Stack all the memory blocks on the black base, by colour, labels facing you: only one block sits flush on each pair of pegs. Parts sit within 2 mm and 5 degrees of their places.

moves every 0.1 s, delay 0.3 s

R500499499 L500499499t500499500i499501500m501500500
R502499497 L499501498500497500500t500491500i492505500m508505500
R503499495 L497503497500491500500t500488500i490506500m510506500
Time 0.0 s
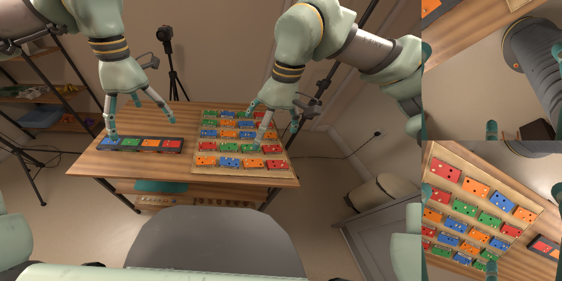C546 R541570330500600500400500505142t500418647i571541647m429541647e604531306 L454559328500600500600500495142t500582647i571459647m429459647e391519302 E503546

R506499491 L494508496500484500500t500489500i490505500m510506500
R509499488 L490512495500477500500t500492500i490505500m509505500
R512499485 L487517494500471500500t500494500i490505500m510506500
R513499482 L485521493500465500500t500495500i491506500m510505500
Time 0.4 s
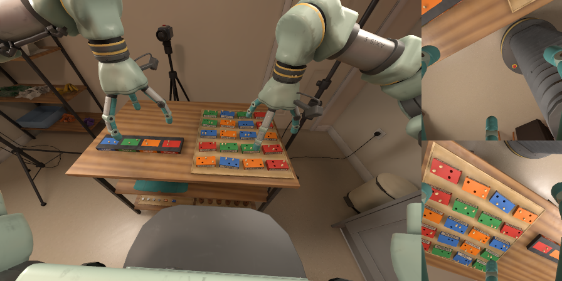C546 R542570330500600500400500505142t500418647i571541647m429541647e605531306 L453560328500600500600500502127t500572647i562464647m438464647e391520302 E503546

R514499481 L484524492500461500500t500495500i491506500m509505500
R515499480 L483526491500459500500t500493500i497502500m504502500
R515499481 L483526491500459500500t500492500i496502500m504502500
R515499481 L483527492500459500500t500491500i496502500m503502500
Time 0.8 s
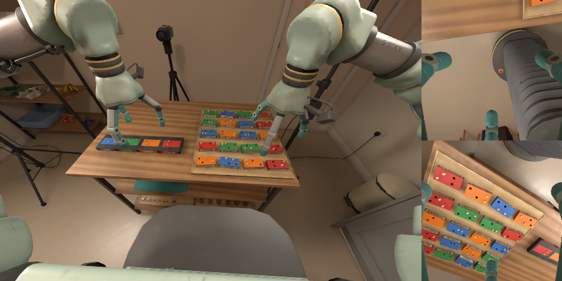C546 R546570325500600500400500504142t500418647i571541647m429541647e609531303 L448566326500600500593500538104t500563647i551471647m450471647e386525301 E503546

R515498481 L483527492500459501500t500499500i493504500m506504500
R516499480 L483529492500459501500t500487499i478513496m522513496
R515499480 L483530492500460500500t500498500i500500499m501500500
R515499480 L483531492500460500500i504497500m496498500
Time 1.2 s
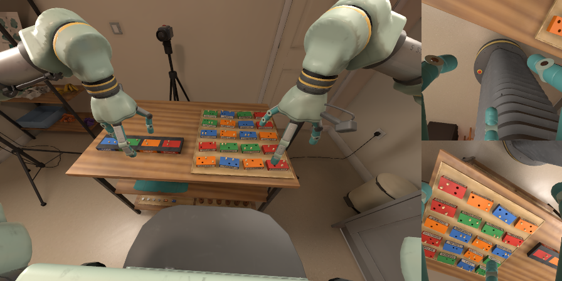C546 R551570318500600500400500505142t500418647i571541647m429541647e614532299 L442576324501600500562500578089t500553647i545474647m455474647e380534298 E503546

R515499480 L483531492500459500500t500504500i511494501m490494501
R515499480 L483532492500459500500m495497500
R515499481 L483533492500459500500
R515499481 L483535492500460500500
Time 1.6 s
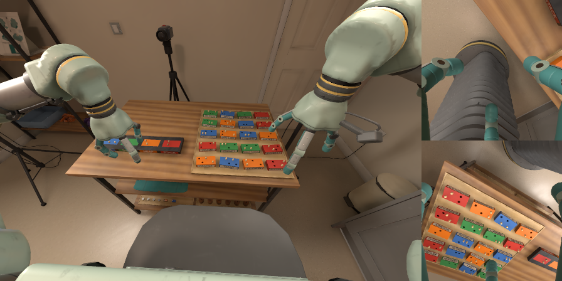C546 R557570312500600500400500504142t500418647i571541647m429541647e620533294 L436588321500600500517500598080t500551647i540476646m460477647e374543293 E503546

R514499482 L485534492500462501500
R512499484 L486531493500467501500
R510499487 L489525495501474501500
R507499490 L492519496501481500500
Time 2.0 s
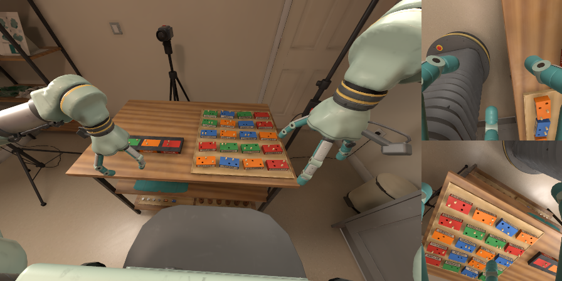C546 R562570305500600500400500505142t500418647i571541647m429541647e625534288 L430600319500600500467500595086t500551647i544475646m456475647e369552287 E503546

R505499494 L496513497500488500500
L498506498
R501499498
hold
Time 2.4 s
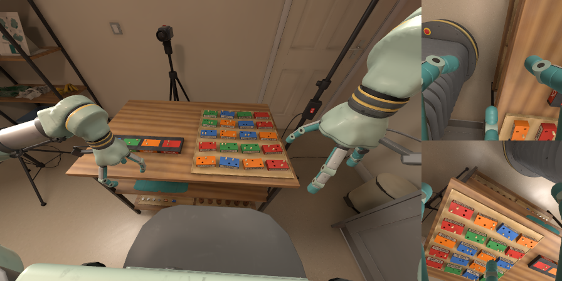C546 R565570301500600500400500505142t500418647i571541647m429541647e629535284 L426609317500600500440500580086t500551647i544475646m456474647e366558282 E503546

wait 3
R500498498 L501498498
L501497498
R500498498
hold
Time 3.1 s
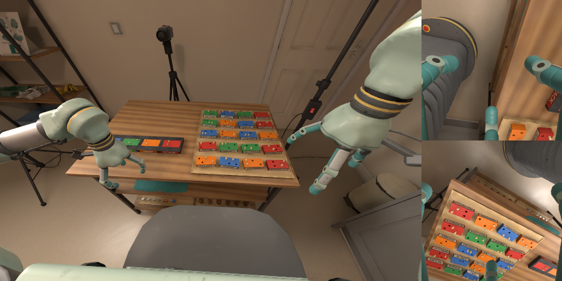C546 R566570301500600500400500505142t500418647i571541647m429541647e629535283 L425610317500600500437500578086t500551647i544475646m456474647e366559281 E503546

hold
L500499499 B500500499
B500500494
B501500483
B501499471
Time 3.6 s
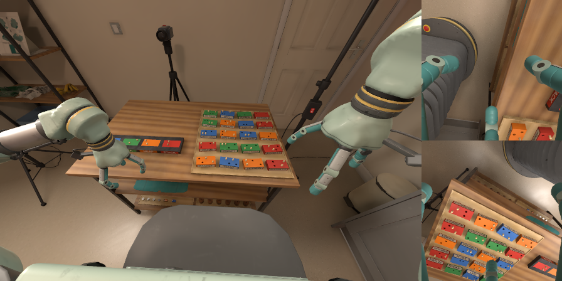C546 R566570300500600500400500505142t500418647i571541647m429541647e629535283 L426610317500600500437500578086t500551647i544475646m456474647e366559281 E503546

B501499460
R502499499 B501498450
B502498441
B503498433
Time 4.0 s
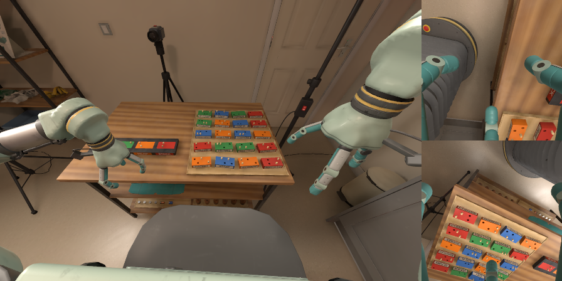C546 R566570300500600500400500505142t500418647i571541647m429541647e629535285 L426610317500600500437500578086t500551647i544475646m456474647e366559279 E503546

B503498427
B502498421
B502498418
L501498498501500500500 B503498417
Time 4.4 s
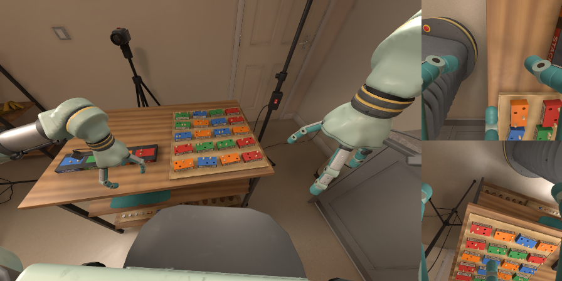C546 R566570300500600500400500505142t500418647i571541647m429541647e627534286 L426610317500600500438500578086t500551647i544475646m456474647e364559277 E503546

B503497418
B503497420
B502498423
B502498429
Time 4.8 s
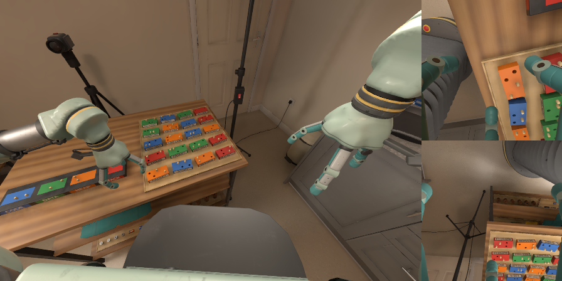C546 R566570300500600500400500505142t500418647i571541647m429541647e627534287 L426610317500600500438500578086t500551647i544475646m456474647e364559277 E503546

B502498436
B502498445
B501499454
B501499465
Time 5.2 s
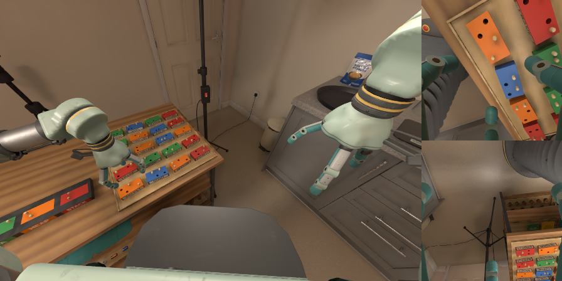C546 R566570300500600500400500505142t500418647i571541647m429541647e628534286 L426610317500600500438500578086t500551647i544475646m456474647e364559277 E503546

B501499476
B501500488
hold
hold
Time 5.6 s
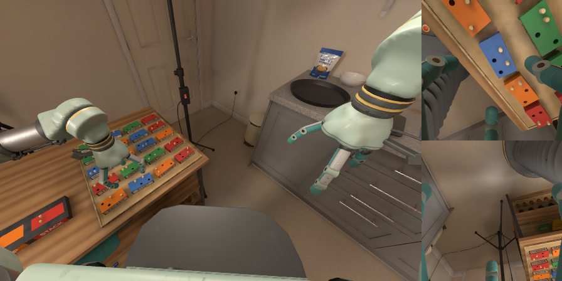C546 R566570300500600500400500505142t500418647i571541647m429541647e628535284 L426610317500600500437500578086t500551647i544475646m456474647e365559280 E503546

hold
hold
hold
hold
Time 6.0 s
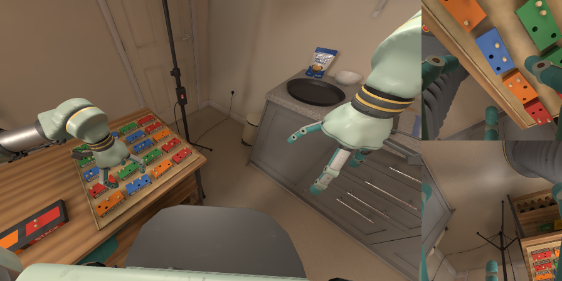C546 R566570300500600500400500505142t500418647i571541647m429541647e629535283 L426610317500600500437500578086t500551647i544475646m456474647e366559281 E503546

E511500
E536499
E570498
E603497
E627497
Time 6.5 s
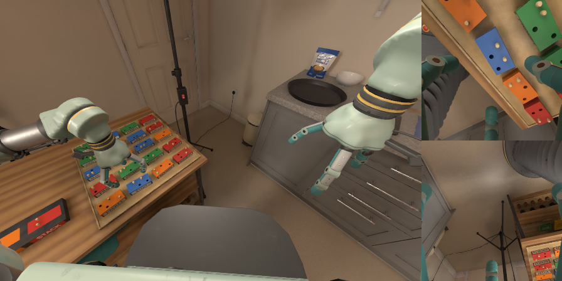C546 R567570299500600500400500506142t500418647i571541647m429541647e630534281 L427610318500600500439500579086t500551647i544475646m456474647e367559283 E504546

E637496
E631497
E610497
E575498
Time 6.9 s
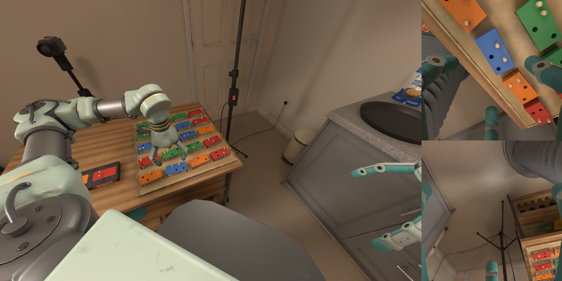C545 R589570267500600500411500546142t500418647i571541647m429541647e639535224 L468610340500600500476500597086t500551647i544475646m456474647e399559333 E528546

hold
hold
hold
hold
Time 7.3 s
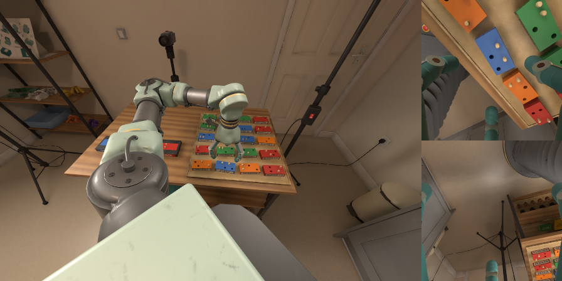C545 R595570225500600500440500580142t500418647i571541647m429541647e623535165 L518610343500600500520500598086t500551647i544475646m456474647e452559366 E553545

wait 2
L499501499
L500510498
L500521497500501500500
L500533496
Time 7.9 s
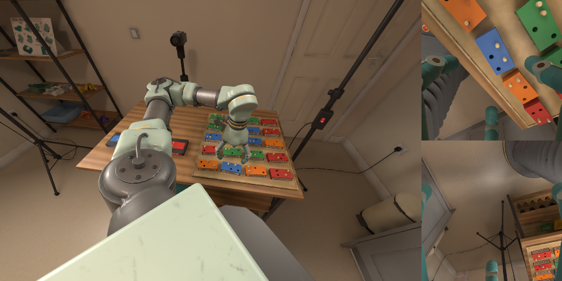C545 R595570222500600500442500582142t500418647i571541647m429541647e620535161 L522610343500600500523500597086t500551647i544475646m456474647e457559368 E555545

L501539496
L501535497
L500527498
L499515498500501500500
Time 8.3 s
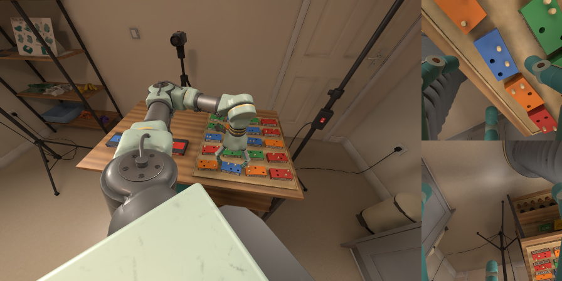C545 R595570222500600500442500582142t500418647i571541647m429541647e620535161 L522619342500600500524500597086t500551647i544475646m456474647e457562367 E555545

hold
hold
hold
L500508500t500496500i497502500m503502500
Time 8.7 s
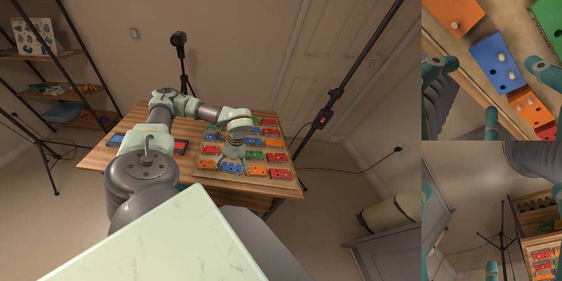C545 R595570222500600500442500582142t500418647i571541647m429541647e620535161 L523628341500600500525500597086t500551647i544475646m456474647e457567367 E555545

L501518500500499499500t500491499i489506499m511507499
L500523500t500497500i497501500m503502500
L500520500t500489498i487507498m512507498
L499511499t500502501i503498501m497498501
hold
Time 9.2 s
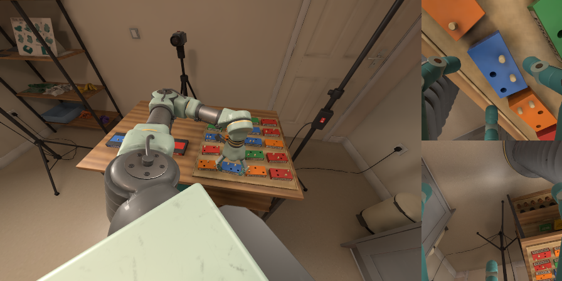C545 R595570222500600500442500582142t500418647i571541647m429541647e620535161 L523631341500600500525500597077t500547647i541477646m460477646e457569367 E555545

Lt500506501
L500499499t500502500m497498500
hold
Lt500496500i496502500m504502500
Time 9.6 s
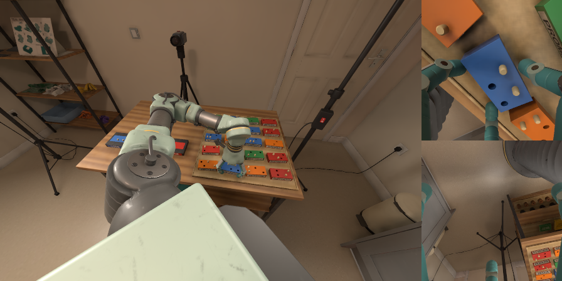C545 R595570222500600500442500582142t500418647i571541647m429541647e620535161 L523637341500600500524500597072t500545647i538478647m462478647e457571366 E555545

Lt500488500i490506500m510506500
L499499499t500488500i490506500m510506500
Lt500496499i495503499m505503499
L499497499t500497498i497503498m503503498
L499490499t500493498i495505498m505505498
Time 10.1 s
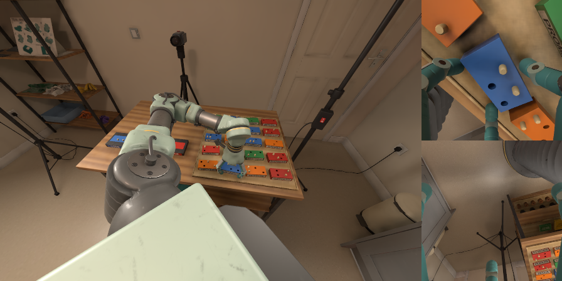C545 R595570222500600500442500582142t500418647i571541647m429541647e620535161 L523637341500600500524500597068t500542647i537479647m464479647e457571366 E555545

L498481500t500492499
L493470502
L483465504
L462470511
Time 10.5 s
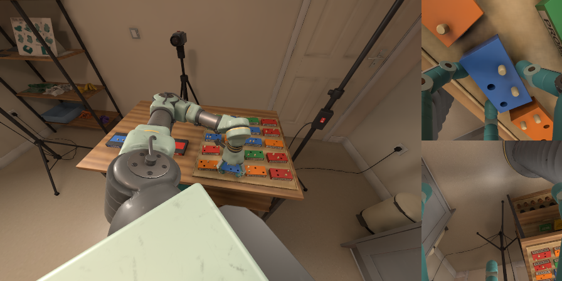C545 R595570222500600500442500582142t500418647i571541647m429541647e620535161 L523636341500600500524500597059t500540646i531481646m469481646e457571366 E555545

L442480517500499500500
L428490522
L423494523500498500500
L423497523
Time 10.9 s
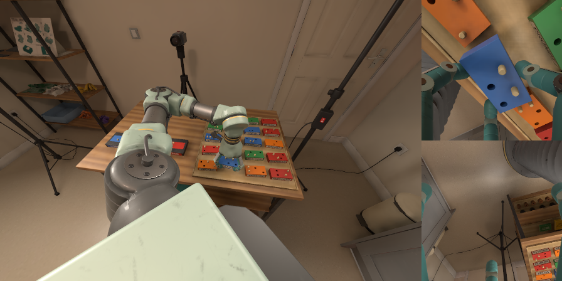C545 R595570222500600500442500582142t500418647i571541647m429541647e620535161 L517626343501600500524500597057t500539647i530481646m470481646e450565366 E555545

L424497523e432463452
L425498524500499501500
L425498524501498501500
L424499523
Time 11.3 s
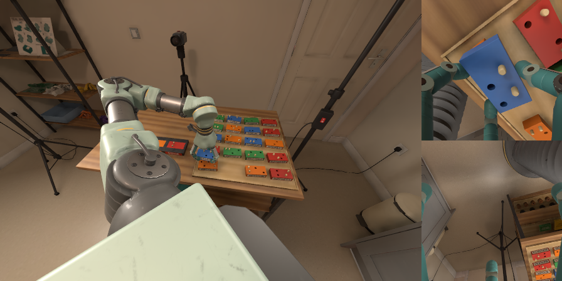C545 R595570222500600500442500582142t500418647i571541647m429541647e621535161 L492623351501600500523500597057t500539647i530481646m470481646e422552354 E555545

L423498523501498500500
L424498523e473481457
L424498523500498500500e479489464
L425499523
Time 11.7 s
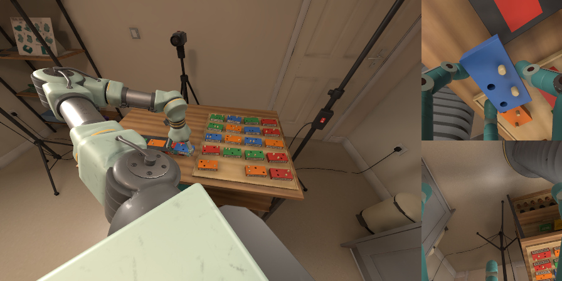C545 R595570222500600500442500582142t500418647i571541647m429541647e621535161 L465623360500600500521500598057t500539647i530481646m470481646e403540336 E555545

L424500523
L424500523501499500500
L424500523e494502489
L424500523501499501500e496507495
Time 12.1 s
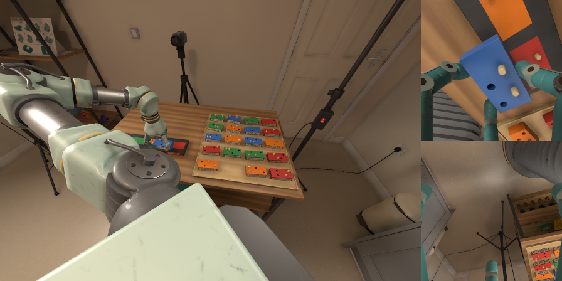C545 R595570222500600500442500582142t500418647i571541647m429541647e621535161 L438623369501600500519500598057t500539647i530481646m470481646e395534322 E555545

L424500523500499501500e499511503
L424501523500499501500
L426502523
L433502520501499501500
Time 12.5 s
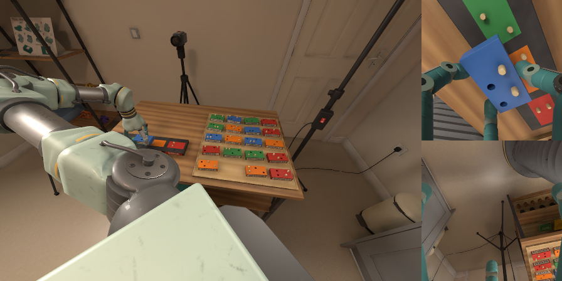C545 R595570222500600500442500582142t500418647i571541647m429541647e621535161 L411624378501600500518500598057t500539647i530481646m470481646e392534317 E555545

L444502517
L458503512501499501500
L470503508
L483501504
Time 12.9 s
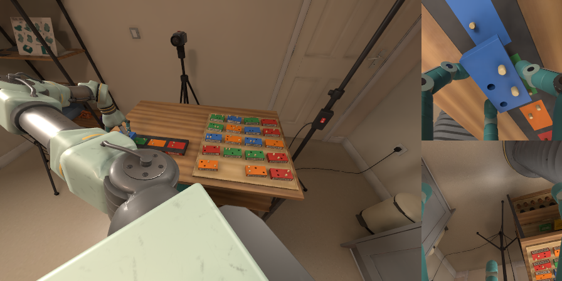C545 R596570222500600500442500582142t500418647i571541647m429541647e621535161 L385625386501600500516500599057t500539647i530481646m470481646e394540321 E555545

hold
hold
hold
hold
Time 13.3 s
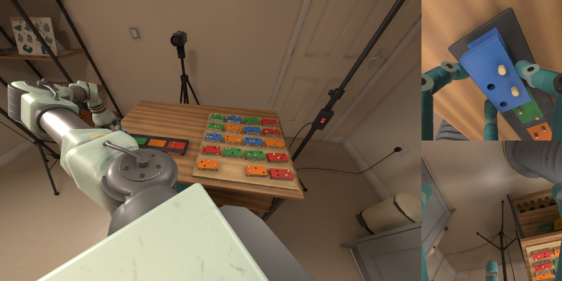C545 R596570222500600500442500582142t500418647i571541647m429541647e621535161 L372627390501600500515500599057t500539647i530481646m470481646e397545327 E555545

L500500499501499500500
L501502498
L501504498
L500504498501500500500
L500505499
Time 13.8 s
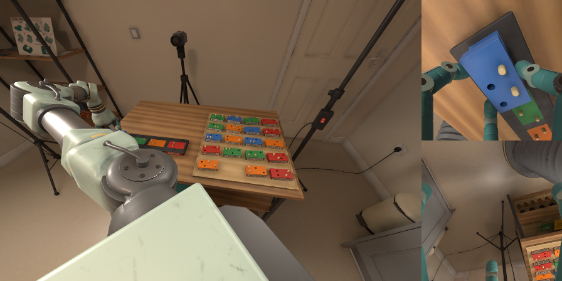C545 R596570222500600500442500582142t500418647i571541647m429541647e621535161 L372627390500600501515499599057t500539647i530481646m470481646e397545327 E555545

L500505499
L500505499
L500505499
L500505499
